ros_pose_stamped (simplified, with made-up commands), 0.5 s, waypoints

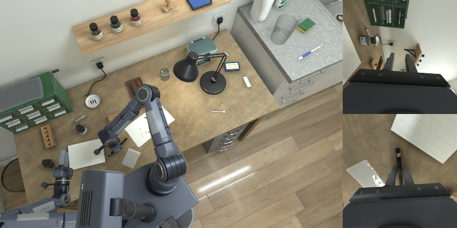R 381 -24 1, -1 1 -100, 97 23 0, 21. L 434 190 203, 87 -50 0, 1 0 100, 30. Base. Camera -122 -101 1416, 32 -20 -92, -57 -82 -2
right_pose: {position: {x: 0.3813, y: -0.0241, z: 0.0009}, orientation: {x: -0.621, y: -0.784, z: -0.002, w: 0.006}}
right_gripper: {position: 0.0213}
left_pose: {position: {x: 0.4340, y: 0.1904, z: 0.2029}, orientation: {x: 0.611, y: 0.358, z: 0.353, w: 0.611}}
left_gripper: {position: 0.0304}
base: {forward: 0.0000, left: 0.0000, turn_left: 0.000}

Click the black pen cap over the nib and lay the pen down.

right_pose: {position: {x: 0.3816, y: -0.0242, z: 0.0114}, orientation: {x: -0.621, y: -0.783, z: -0.002, w: 0.005}}
right_gripper: {position: 0.0283}
left_pose: {position: {x: 0.4340, y: 0.1902, z: 0.2029}, orientation: {x: 0.612, y: 0.355, z: 0.355, w: 0.612}}
base: {forward: -0.0003, left: -0.0007, turn_left: 0.001}
